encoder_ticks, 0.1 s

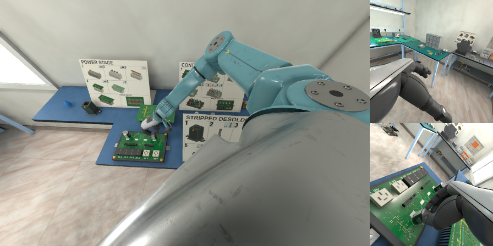R joints 85 37 -130 95 30 -14 58, 450 -149 858, 0 0 -100, 65 76 0, 13, tips 15 33 123, 21 60 124, 4 62 124. L joints 133 37 -134 141 66 -106 -148, 419 297 1185, 76 11 -64, 15 -99 0, 96, tips 15 12 123, 21 -106 124, 4 -106 125. Torso joints 404. Base. Head -44 56. Camera 88 -49 1448, 40 -38 -83, -69 -72 0
3020,2474,565,3134,2391,1885,2710,13,15,33,123,21,60,124,4,62,124,3564,2464,528,3658,2797,839,363,96,15,12,123,21,-106,124,4,-106,125,404,0,0,2048,1551,2686

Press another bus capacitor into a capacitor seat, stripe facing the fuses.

2997,2465,569,3106,2384,1897,2708,0,17,49,118,20,51,121,4,58,122,3563,2463,528,3651,2797,842,358,96,15,12,123,21,-106,124,4,-106,125,403,0,0,2048,1552,2686
